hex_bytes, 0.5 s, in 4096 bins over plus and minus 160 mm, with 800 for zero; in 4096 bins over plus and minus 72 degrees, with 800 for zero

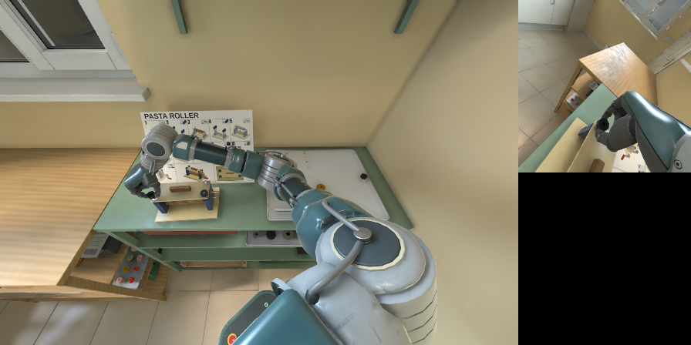R -355 485 308, -2 100 -2, -98 -2 -20, 9, tips 15 31 124, 15 65 125, 7 45 63, -10 43 56, -22 42 51. Base. Head -39 50. Camera 618, 0 77 64, 100 0 0

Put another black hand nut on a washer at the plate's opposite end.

7FF7FA85E800800800FFF800800800800800800800800800800800800800800800800800800800800
